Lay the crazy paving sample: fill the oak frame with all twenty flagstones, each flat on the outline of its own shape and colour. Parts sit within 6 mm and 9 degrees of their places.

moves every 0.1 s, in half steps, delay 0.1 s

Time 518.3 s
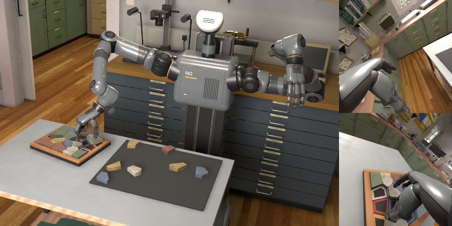C525 R419733660498600499405498469044t517505624i527587625m506544575r487541566e433645746 L626656615499600501503499600096t517513622i529394623m506393625r482393621e678670680

R603502426500480500500
R602500423500480500500e500508404
R602500423500482500500e506506401
R601500425500482500500e514508401
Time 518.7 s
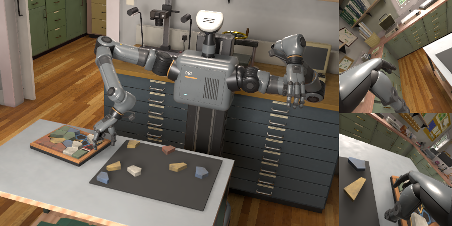C525 R444732641498600499411498454044t517505624i527587625m506544575r487541566e431647726 L626656615499600501503499600096t517513622i529394623m506393625r482393621e678670680

R599500427500482500500e522510402
R595500428500482498500e530512406
R582502440500484498500e531510422
R568506452498488500500
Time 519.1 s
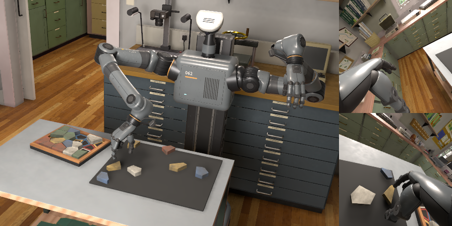C525 R463732626498600499417498444044t517505624i527587625m506544575r487541566e436649704 L626656615499600501503499600096t517513622i529394623m506393625r482393621e678670680

R547512466498492500500
R529516477498494500500
R514518490
R505516497500498500500
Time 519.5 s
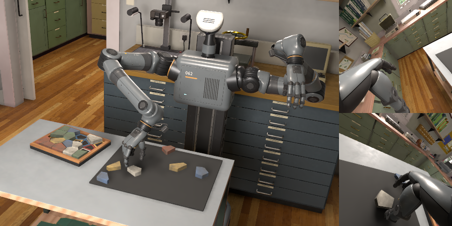C525 R477735616498600499422498437044t517505624i527587625m506544575r487541566e441652693 L626656615499600501503499600096t517513622i529394623m506393625r482393621e678670680

R500512500
hold
hold
R500500500
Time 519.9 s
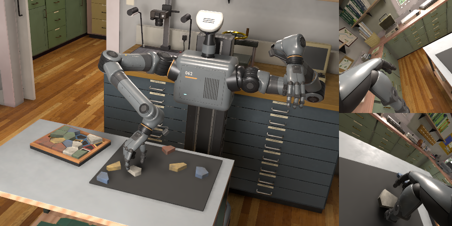C525 R477737616498600499423498436044t517505624i527587625m506544575r487541566e441653692 L626656615499600501503499600096t517513622i529394623m506393625r482393621e678670680

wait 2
R498506502t500501500i500499500
R496514501t500507500i499493500
R496520499t500501500i500500499
R498522500t500504500i500496500m500500499r500500499
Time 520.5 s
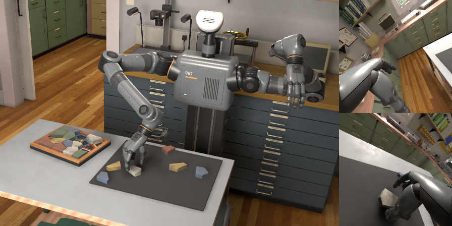C525 R477739616498600499423498436041t517507624i527585625m506544575r487541566e441654692 L626656615499600501503499600096t517513622i529394623m506393625r482393621e678670680

R500518500t500501500i500497500m500500501r500499500
R500512500t500502500i499495500
Rt500503500i500496500m500500501r500500501
R502502502
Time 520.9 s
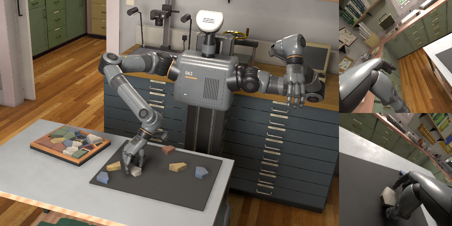C525 R477743616498600499423498437036t517510624i527580625m506544575r487540566e442656691 L626656615499600501503499600096t517513622i529394623m506393625r482393621e678670680

Rt500503500
R500500500t500503500
Rt500502500i500496500m500500499r500500499
Rt500503500i500495500r500500499
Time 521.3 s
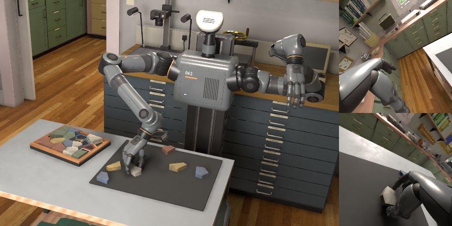C525 R477743616498600499423498437031t517513624i526578625m506544575r487540567e442656691 L626656615499600501503499600096t517513622i529394623m506393625r482393621e678670680

Rt500504500i500495500r500500499
Rt500504500i500495500r500500501
Rt500504500i500495500r500500501
Rt500504500i500494500
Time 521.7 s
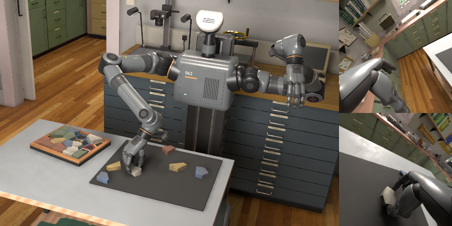C525 R477743616498600499423498436025t517517624i526573625m506544574r487540566e442656691 L626656615499600501503499600096t517513622i529394623m506393625r482393621e678670680

Rt500502500i500497500
Rt501506499i500494498m500500498r500500498
R500498500t501507499i500494498m500500497r500500497
R500492500t501510499i499492498m500500497
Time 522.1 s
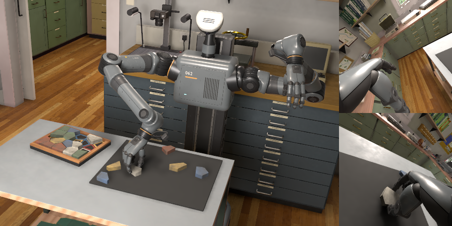C525 R477743616498600499423498436023t517518624i526570625m506544573r487540566e442656691 L626656615499600501503499600096t517513622i529394623m506393625r482393621e678670680

R500480500m500500497r500500497
R500468500i499491499m500500497r500500497
R500460500500502500500i499491498m500500497r500500497
R498458502500504500500i499490498m500500497r500500497
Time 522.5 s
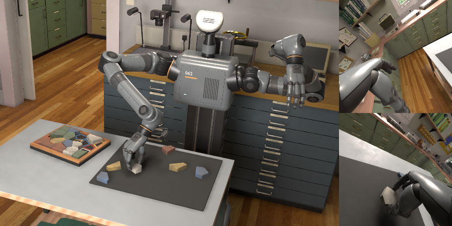C525 R477738616498600499423498437022t516519624i526570625m506544569r487540562e441654692 L626656615499600501503499600096t517513622i529394623m506393625r482393621e678670680

R495462503500508498500m500500497r500500497
R488474508500518498500m500500497
R477488514503532496500m500500497r500501498
R466496520503548494500
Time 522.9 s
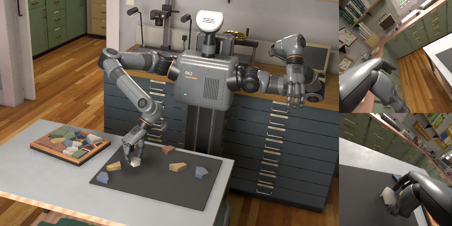C525 R475732617499600499418499442022t516518624i526570625m506544566r487540559e441651694 L626656615499600501503499600096t517513622i529394623m506393625r482393621e678670680

R457498524503560494500
R452500528503566493500m500501499r500501499
R449500531503570493500
R449500531501570492500
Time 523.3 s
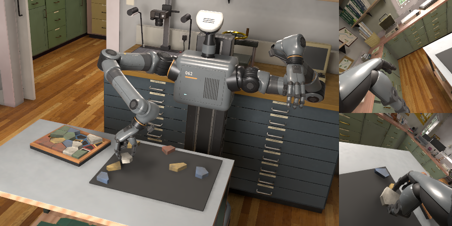C525 R467731622504600500402504482022t516518624i526570625m506544564r487542558e440653694 L626656615499600501503499600096t517513622i529394623m506393625r482393621e678670680

R449500531501570492500
R449498533500572492500
R449500533497570493500e488506520
R449500533497570493500e487502524
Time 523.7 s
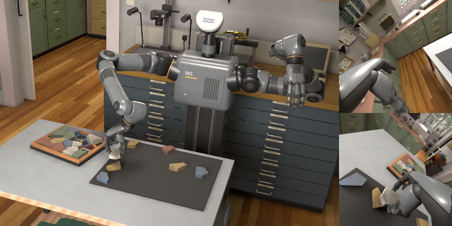C525 R455731629510599496409511541023t516518624i526570625m506545564r487542557e438655697 L626656615499600501503499600096t517513622i529394623m506393625r482393621e678670680

R449500533497570493500
R451500534495570493500
R451500534493572495500
R451498534493572497500
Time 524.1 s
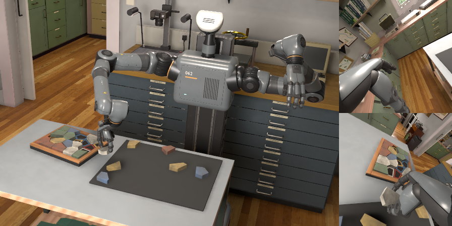C525 R444731636511598486443517581023t516518624i526570625m506545564r487542557e435656703 L626656615499600501503499600096t517513622i529394623m506393625r482393621e678670680

R453498534493570497500
R453500532493568497500
R453500532492570499500
R455498532492568500500
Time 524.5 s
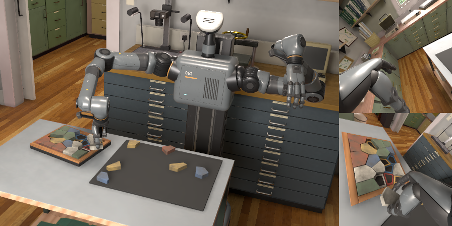C525 R434731643503597477493524597023t516518624i526570625m506545564r487542557e432657712 L626656615499600501503499600096t517513622i529394623m506393625r482393621e678670680

R458500531492566500500
R463500526494558501500
R468502520495548503500
R479506514496532501500
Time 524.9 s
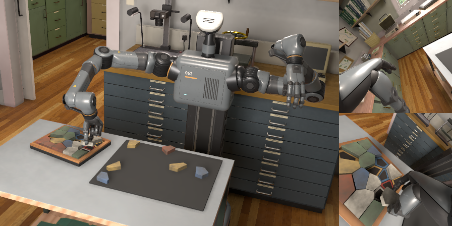C525 R424731649490596473537529588023t516518624i526570625m506545564r487542557e430657720 L626656615499600501503499600096t517513622i529394623m506393625r482393621e678670680

R488508510498520502500
R495508503498510502500t503509499r500501499
R500508502
R500506500500500500500
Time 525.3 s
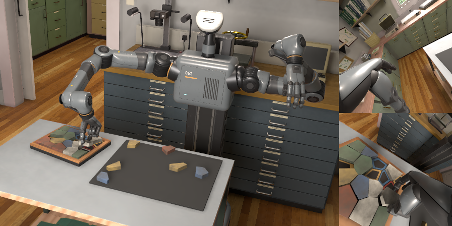C525 R422733651486595473549531582023t517518624i526570625m506545564r486543557e430657723 L626656615499600501503499600096t517513622i529394623m506393625r482393621e678670680

hold
hold
hold
R502502500500502500500
R504506501
